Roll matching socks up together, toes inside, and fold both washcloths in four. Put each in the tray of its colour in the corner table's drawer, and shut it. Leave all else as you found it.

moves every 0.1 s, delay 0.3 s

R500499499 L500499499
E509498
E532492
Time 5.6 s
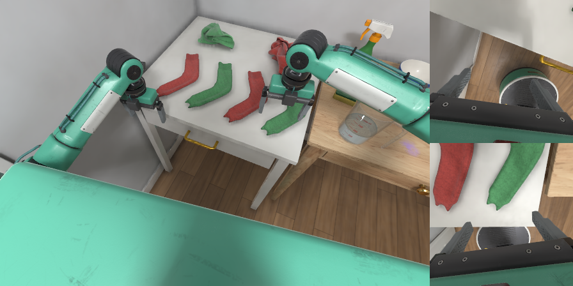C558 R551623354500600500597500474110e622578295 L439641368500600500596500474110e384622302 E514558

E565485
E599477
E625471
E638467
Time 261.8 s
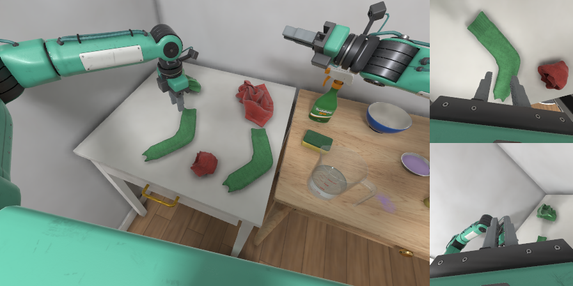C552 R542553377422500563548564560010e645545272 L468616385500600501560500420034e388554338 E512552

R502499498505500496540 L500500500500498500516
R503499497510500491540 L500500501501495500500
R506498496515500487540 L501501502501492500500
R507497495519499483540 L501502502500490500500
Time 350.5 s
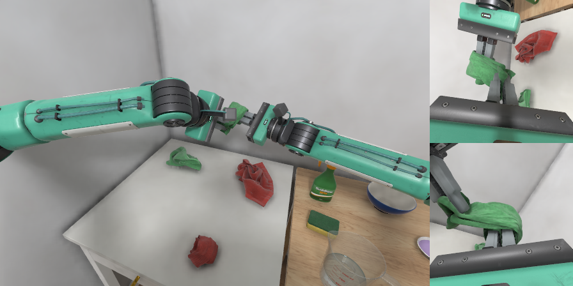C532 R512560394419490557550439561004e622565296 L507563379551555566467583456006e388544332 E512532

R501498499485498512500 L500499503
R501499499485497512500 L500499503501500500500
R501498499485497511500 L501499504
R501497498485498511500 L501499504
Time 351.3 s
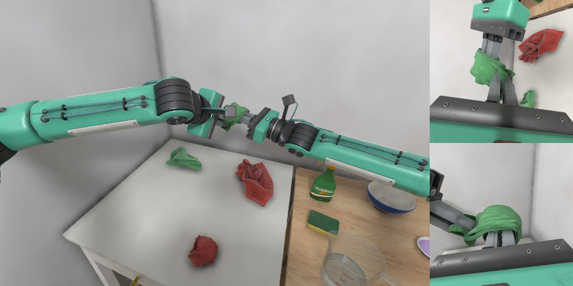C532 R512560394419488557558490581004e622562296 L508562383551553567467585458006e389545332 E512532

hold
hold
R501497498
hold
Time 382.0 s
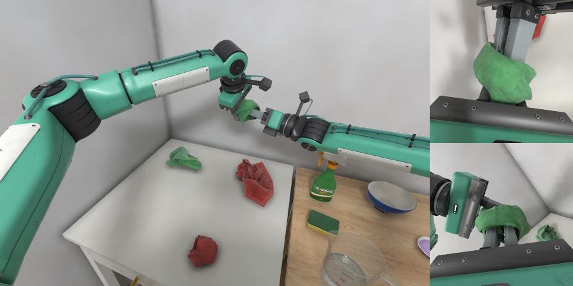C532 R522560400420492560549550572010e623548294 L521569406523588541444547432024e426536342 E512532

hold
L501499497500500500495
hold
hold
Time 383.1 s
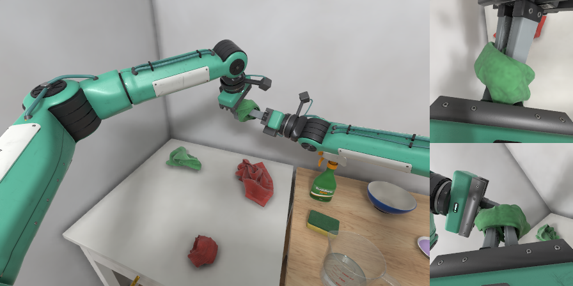C532 R522560400420492560549550572010e623548294 L521569407523588542444547431016e426536342 E512532

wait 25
R499499499
R500499499
R501499498 L502500497501501500504
R501499498 L501499498
R502498498
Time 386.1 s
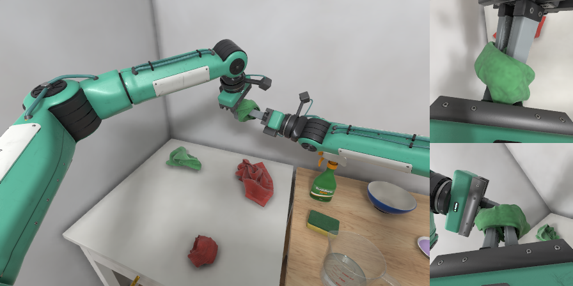C532 R523560399420492560549550572010e623548294 L521568407523588541445546431015e427536342 E512532

R502498498
R503499497 L500500498500500500504
R504499496
R505499496
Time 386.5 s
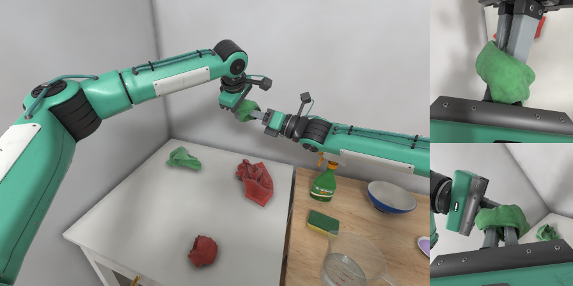C532 R523560399420492560549550572010e623548293 L521568406523588541444547432013e427536342 E512532

R505499496
R504499496 L498499499501500500504
R505499496
R505499496 L498499500500500500500
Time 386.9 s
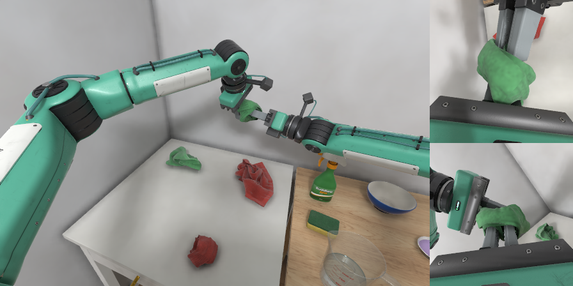C532 R525561398420492560549550572010e625548292 L522569406523588541444547431012e427536342 E512532

R505499496 L498499500500500500504
R504500496 L499499499
R503500496e500495499
Re498494501
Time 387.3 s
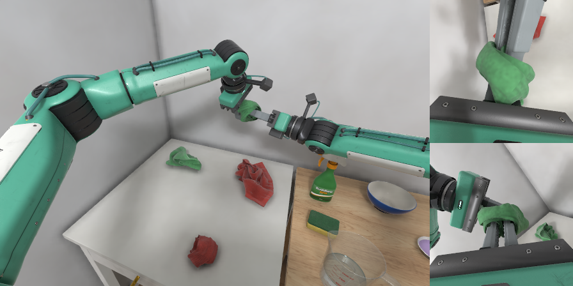C532 R526561397420492560549550572010e626548291 L521569406523588541444547432011e427536343 E512532

hold
hold
hold
hold
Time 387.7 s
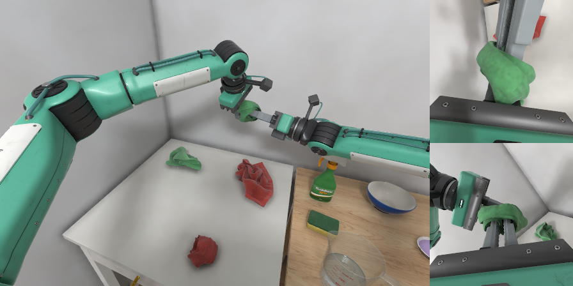C532 R528561396420492560549550572010e627547290 L521569406523588542444547432011e427537343 E512532

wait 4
R502499497
R504499495
R505499494
R506499494
R507500493
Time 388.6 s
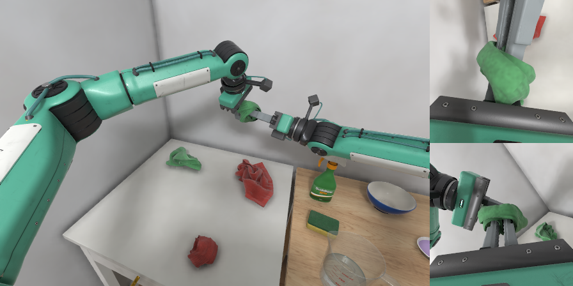C532 R528561396420492560549550572010e627547289 L521569406523588542444547432011e427536342 E512532

R508500492
R511500491
R513500490
R514501488
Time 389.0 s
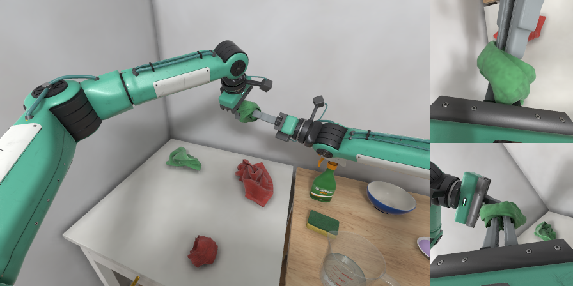C532 R531561393420492560549550572010e630547287 L521569406523588542444547432011e427537343 E512532

R515501487
R515501487
R513500488
R508500493
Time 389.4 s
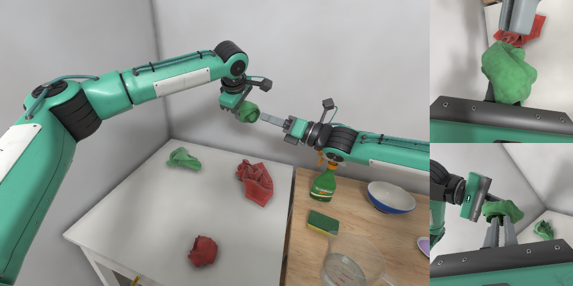C532 R536562389420492560549550571010e634547282 L521569406523588542444547432011e427537343 E512532

hold
hold
hold
hold
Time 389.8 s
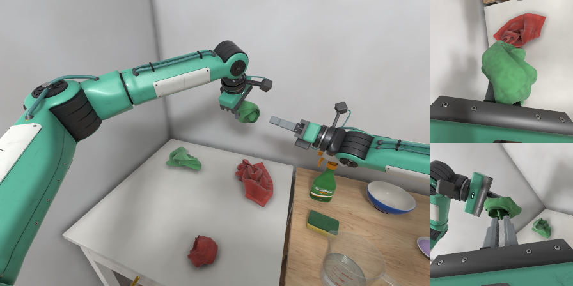C532 R542562385420492560549550571010e638546278 L521569406523588542444547432011e427537343 E512532

hold
hold
R498499498
hold
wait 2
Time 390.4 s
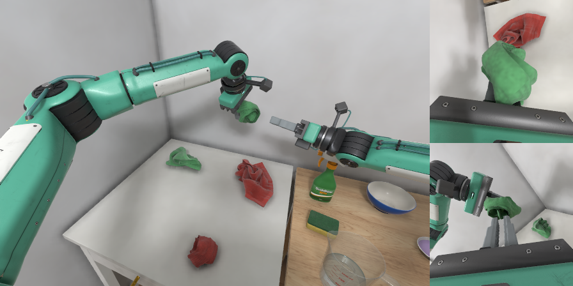C532 R542563385420492560549550572010e638546278 L521569406523588542444547432011e427537343 E512532

R502500499499502498534 L497502495500500499500
R505502499498504496500 L495505491
R509503499497505494500 L493508487500500498500
R511505499496507493500 L491510483500500497500e482505498
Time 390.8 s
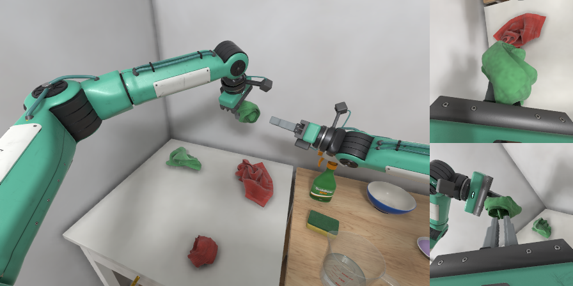C532 R541563385420492560549550571011e638546277 L521569406523588542444547432011e427537343 E512532

R514508500495510491500 L489514479500500496500
R518509500494512489500 L487517475500500496500
R519511500494512488500 L487519473500500496500
R517513500493511488500 L488521473501500496500
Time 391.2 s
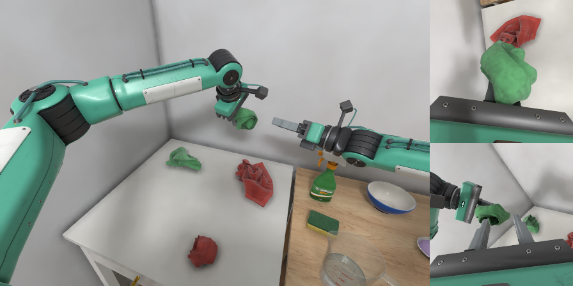C532 R546565385426502567560549564044e640545274 L518573401526587542446549432011e421538342 E512532

R513519501491510488500 L490525472501500497500
R508522503490510488500 L493529469501500497500e482513496
R504527504489509489500 L495533468501500497500
R502529505489509490500 L497534468502500498500
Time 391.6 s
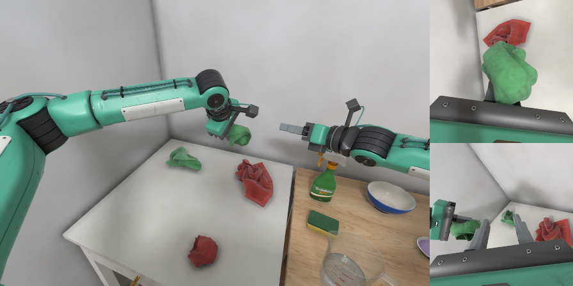C532 R554570386440521577577543547044e643547270 L513582390531585543449553432010e409543341 E512532

R502529505489508490500 L497535468502500499500
R501530504488508490500 L498535467502500498500
R501529504488508489500 L497535467502499498500
R501527503489508490500 L497532469502499498500
